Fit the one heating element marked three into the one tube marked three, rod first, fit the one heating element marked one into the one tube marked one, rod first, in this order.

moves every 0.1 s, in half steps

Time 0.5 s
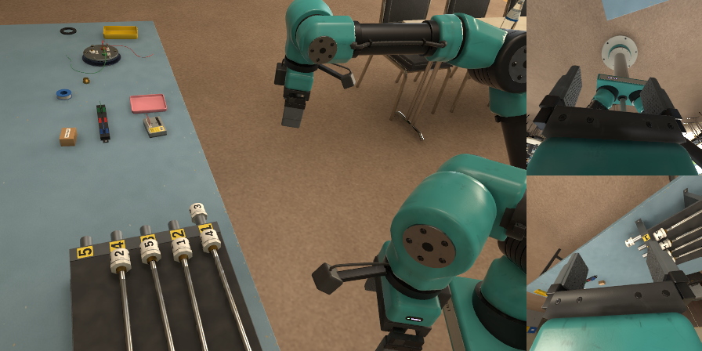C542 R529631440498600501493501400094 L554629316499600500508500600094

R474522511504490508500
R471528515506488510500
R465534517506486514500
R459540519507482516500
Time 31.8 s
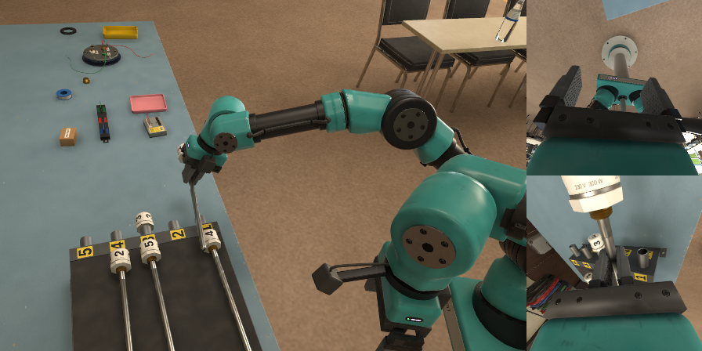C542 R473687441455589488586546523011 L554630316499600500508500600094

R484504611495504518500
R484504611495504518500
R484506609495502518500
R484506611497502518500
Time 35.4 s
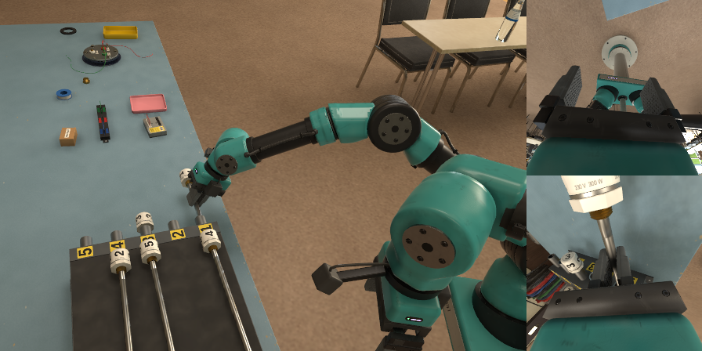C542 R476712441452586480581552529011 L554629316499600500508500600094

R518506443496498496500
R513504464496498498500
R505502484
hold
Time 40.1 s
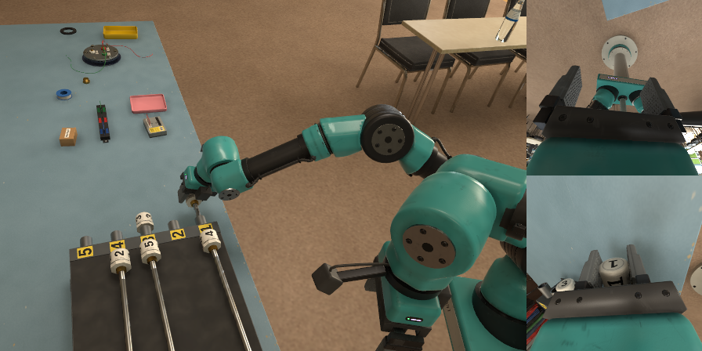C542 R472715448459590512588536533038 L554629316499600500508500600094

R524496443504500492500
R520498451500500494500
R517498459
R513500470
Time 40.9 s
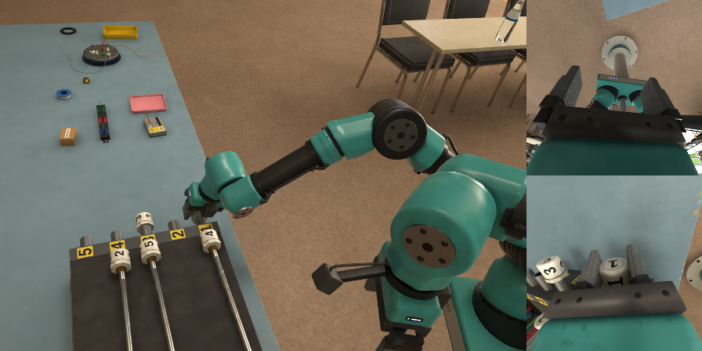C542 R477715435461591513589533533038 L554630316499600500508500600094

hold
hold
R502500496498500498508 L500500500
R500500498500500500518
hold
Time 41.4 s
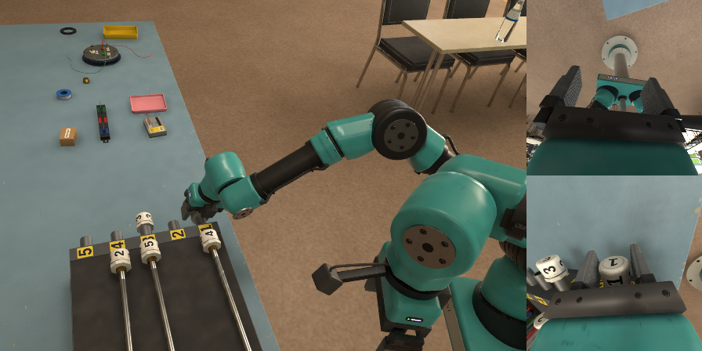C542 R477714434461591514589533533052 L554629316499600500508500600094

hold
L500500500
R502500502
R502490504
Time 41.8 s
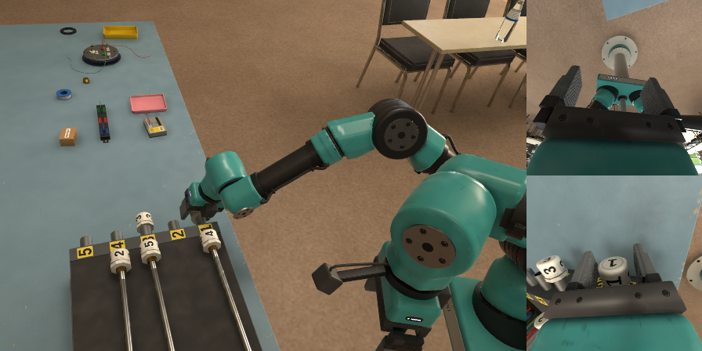C542 R477714435461591513589533533056 L554629316499600500508500600094

R506476506
R510456512
R515436515
R515418519
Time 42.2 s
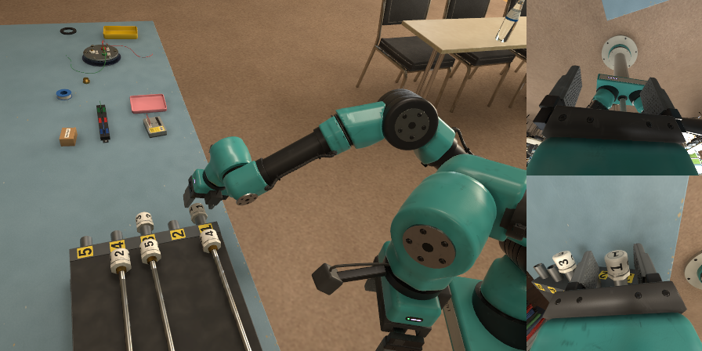C542 R480703437461591513589533533056 L554629316499600500508500600094

R515406517
R512402514
R508408510
R504430508
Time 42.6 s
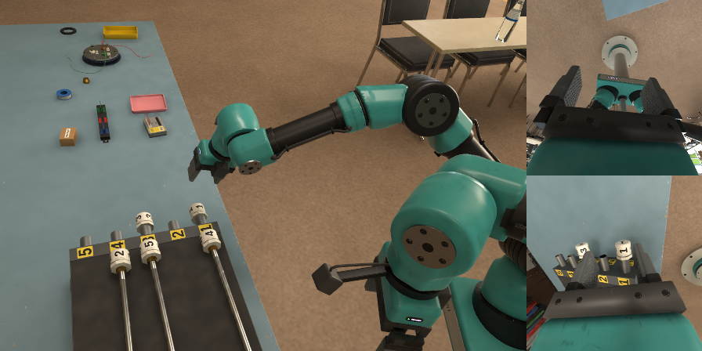C542 R482683440461591513589533533056 L554629316499600500508500600094

R504454506
R502480504
hold
hold
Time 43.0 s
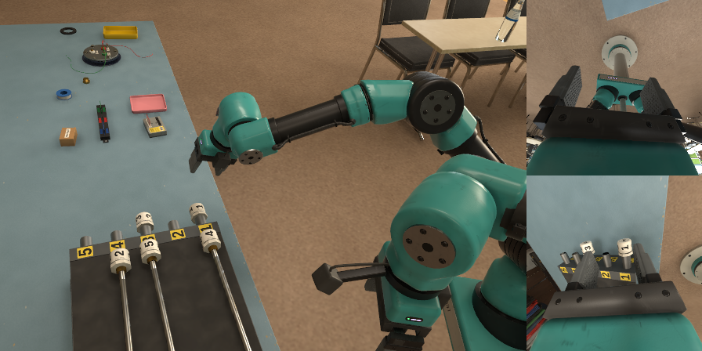C542 R483679441461591513589533533056 L554629316499600500508500600094

hold
hold
hold
hold
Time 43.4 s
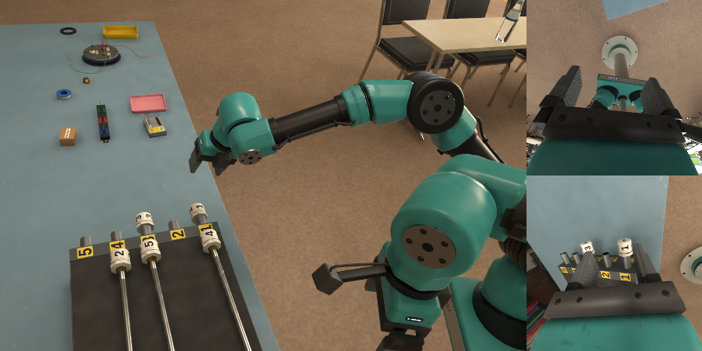C542 R482679441461591514589533533056 L554629316499600500508500600094

hold
hold
hold
hold
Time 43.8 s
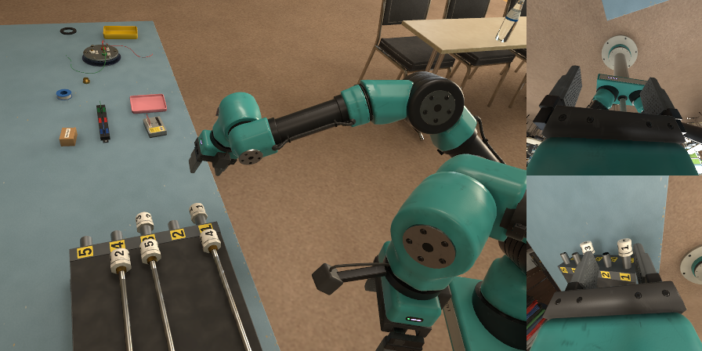C542 R482679441461591514589533533056 L554629316499600500508500600094

done
